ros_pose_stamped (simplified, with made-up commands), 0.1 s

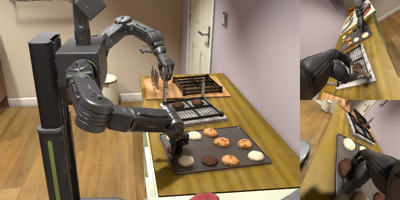R 422 -265 865, 1 0 -100, 39 92 0, 32, tips 13 8 92, 13 70 93, 5 37 60, -9 33 54, -18 33 49. L 400 154 1016, 2 -3 -100, -56 83 -3, 24, tips 13 -21 104, 20 -58 105, 6 -59 105, -8 -35 50, -18 -34 45. Camera 319 -1362 1551, 0 92 -39, 100 -1 -1
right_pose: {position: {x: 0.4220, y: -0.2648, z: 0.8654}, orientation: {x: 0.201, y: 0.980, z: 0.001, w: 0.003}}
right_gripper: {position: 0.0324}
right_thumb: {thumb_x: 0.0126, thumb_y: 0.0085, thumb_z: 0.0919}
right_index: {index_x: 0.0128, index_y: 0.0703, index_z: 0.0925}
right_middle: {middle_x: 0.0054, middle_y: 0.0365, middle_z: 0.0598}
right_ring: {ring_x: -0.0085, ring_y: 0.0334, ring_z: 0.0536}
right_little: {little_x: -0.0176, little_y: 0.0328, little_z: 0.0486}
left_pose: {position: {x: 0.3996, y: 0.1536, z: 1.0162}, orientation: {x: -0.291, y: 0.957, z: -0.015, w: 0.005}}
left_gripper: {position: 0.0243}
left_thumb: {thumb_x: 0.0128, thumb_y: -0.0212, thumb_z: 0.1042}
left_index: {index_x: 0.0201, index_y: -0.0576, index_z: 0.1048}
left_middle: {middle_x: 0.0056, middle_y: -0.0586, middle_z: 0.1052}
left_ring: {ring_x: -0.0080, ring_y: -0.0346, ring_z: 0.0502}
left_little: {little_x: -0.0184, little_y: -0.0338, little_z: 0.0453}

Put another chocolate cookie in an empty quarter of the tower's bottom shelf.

right_pose: {position: {x: 0.4228, y: -0.2644, z: 0.8726}, orientation: {x: 0.201, y: 0.980, z: 0.000, w: 0.002}}
right_gripper: {position: 0.0176}
right_thumb: {thumb_x: 0.0128, thumb_y: 0.0133, thumb_z: 0.0917}
right_index: {index_x: 0.0136, index_y: 0.0656, index_z: 0.0922}
right_middle: {middle_x: 0.0054, middle_y: 0.0365, middle_z: 0.0568}
right_ring: {ring_x: -0.0086, ring_y: 0.0334, ring_z: 0.0522}
right_little: {little_x: -0.0176, little_y: 0.0328, little_z: 0.0466}
left_pose: {position: {x: 0.4044, y: 0.2061, z: 1.0417}, orientation: {x: -0.344, y: 0.939, z: -0.010, w: 0.002}}
left_gripper: {position: 0.0258}
left_thumb: {thumb_x: 0.0129, thumb_y: -0.0207, thumb_z: 0.1042}
left_index: {index_x: 0.0201, index_y: -0.0574, index_z: 0.1048}
left_middle: {middle_x: 0.0056, middle_y: -0.0592, middle_z: 0.1051}
left_ring: {ring_x: -0.0081, ring_y: -0.0338, ring_z: 0.0532}
left_little: {little_x: -0.0174, little_y: -0.0334, little_z: 0.0487}
